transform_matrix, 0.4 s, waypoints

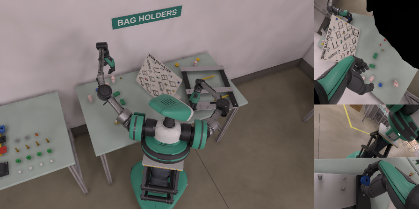R 495 -211 46, 0 0 -100, -97 23 0, 24, tips 15 27 124, 25 65 125, 5 67 125, -10 40 60, -21 40 55. L 477 516 357, -4 46 -89, -7 89 46, 44, tips 15 -17 125, 21 -76 125, 4 -76 125, -12 -77 122, -27 -79 109. Base. Camera -754 53 1652, 60 3 -80, 12 -99 6
right matrix: -0.234 -0.972 0.003 0.495 -0.972 0.234 0.001 -0.211 -0.002 -0.003 -1.000 0.046; gripper: 0.024; thumb: 0.015 0.027 0.124; index: 0.025 0.065 0.125; middle: 0.005 0.067 0.125; ring: -0.010 0.040 0.060; little: -0.021 0.040 0.055
left matrix: -0.997 -0.073 -0.036 0.477 -0.082 0.886 0.456 0.516 -0.001 0.458 -0.889 0.357; gripper: 0.044; thumb: 0.015 -0.017 0.125; index: 0.021 -0.076 0.125; middle: 0.004 -0.076 0.125; ring: -0.012 -0.077 0.122; little: -0.027 -0.079 0.109
base: 0.000 0.000 0.000

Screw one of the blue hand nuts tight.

right matrix: -0.908 -0.418 0.007 0.494 -0.418 0.909 0.001 -0.212 -0.007 -0.002 -1.000 0.046; gripper: 0.009; thumb: 0.018 0.047 0.118; index: 0.022 0.054 0.122; middle: 0.006 0.055 0.121; ring: -0.010 0.041 0.057; little: -0.021 0.041 0.052
left matrix: -0.997 -0.073 -0.037 0.477 -0.082 0.886 0.456 0.516 0.000 0.458 -0.889 0.356
